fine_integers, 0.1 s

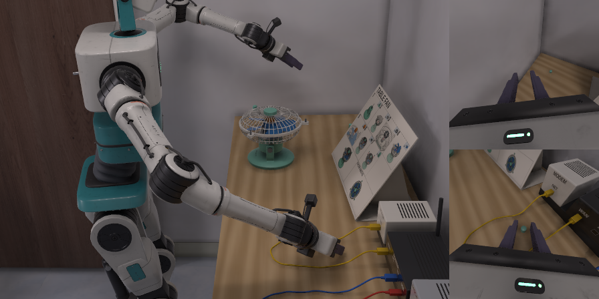R 556 -380 23, 57 50 -65, 66 -75 0, 34. L 655 440 258, 69 37 -62, 47 -88 0, 34. Base. Camera 166 -1497 917, 9 89 -45, 99 -13 -5
55551,-38015,2345,-24490,-9201,-11237,3436,65490,44027,25798,-25747,-6400,-12480,3391,0,0,0

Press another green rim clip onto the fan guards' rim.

55581,-37997,2349,-24554,-9235,-11145,636,65492,44032,25794,-25739,-6397,-12484,3391,-1,-2,-3
